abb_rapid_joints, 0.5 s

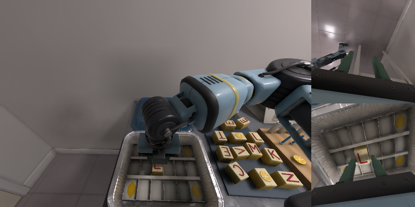R joints 134 24 -98 123 -83 82 -70, 376 -53 77, 1 0 -100, -21 -98 0, 42. L joints 126 85 -73 131 104 -105 -53, 353 382 159, 1 -1 -100, 98 -19 1, 50. Torso joints 334. Base. Head -10 38. Camera 222 -15 447, 77 -14 -62, -18 -98 0
T_ROB_R: MoveAbsJ [133.9,23.6,-98.2,122.8,-82.9,81.6,-69.8], vmax, fine, tool0;
T_ROB_R: g_MoveTo 42.0;
T_ROB_L: MoveAbsJ [125.8,85.2,-73.1,130.9,104.0,-104.8,-53.5], vmax, fine, tool0;
T_ROB_L: g_MoveTo 49.8;
Set_torso [334.3];
Set_base [0.0,0.0,0.0];
Set_head [-10.5,38.3];

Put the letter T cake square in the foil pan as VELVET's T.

T_ROB_R: MoveAbsJ [138.5,31.0,-99.6,125.2,-79.2,81.5,-41.6], vmax, fine, tool0;
T_ROB_R: g_MoveTo 61.0;
T_ROB_L: MoveAbsJ [125.9,85.1,-73.0,130.9,104.1,-104.9,-53.4], vmax, fine, tool0;
